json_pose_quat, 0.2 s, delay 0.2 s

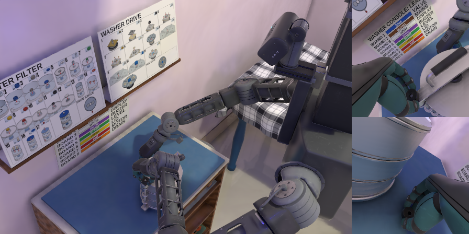R 596 -113 29, 0 0 -100, 55 84 0, 20, tips 16 30 124, 24 63 126, 6 65 125, -10 40 63. L 524 90 199, 0 1 -100, -93 37 0, 20, tips 16 -30 124, 24 -66 125, 6 -64 125, -10 -41 62. Base. Camera 156 933 1390, 23 -69 -68, -93 -37 7
{"right": {"position": [0.596, -0.113, 0.029], "rotation": [0.000, 0.285, 0.959, -0.002], "gripper": 0.020, "thumb": [0.016, 0.030, 0.124], "index": [0.024, 0.063, 0.126], "middle": [0.006, 0.065, 0.125], "ring": [-0.010, 0.040, 0.063]}, "left": {"position": [0.524, 0.090, 0.199], "rotation": [0.001, -0.561, 0.828, 0.004], "gripper": 0.020, "thumb": [0.016, -0.030, 0.124], "index": [0.024, -0.066, 0.125], "middle": [0.006, -0.064, 0.125], "ring": [-0.010, -0.041, 0.062]}, "base": [0.000, 0.000, 0.000]}

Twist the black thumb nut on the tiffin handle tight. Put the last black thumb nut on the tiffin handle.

{"right": {"position": [0.595, -0.113, 0.044], "gripper": 0.004, "thumb": [0.016, 0.042, 0.121], "index": [0.023, 0.056, 0.124], "middle": [0.006, 0.059, 0.123], "ring": [-0.010, 0.040, 0.059]}, "left": {"position": [0.525, 0.090, 0.199], "rotation": [0.000, -0.237, 0.972, -0.001], "gripper": 0.005, "thumb": [0.016, -0.042, 0.121], "index": [0.022, -0.059, 0.123], "middle": [0.006, -0.058, 0.122], "ring": [-0.010, -0.042, 0.058]}}
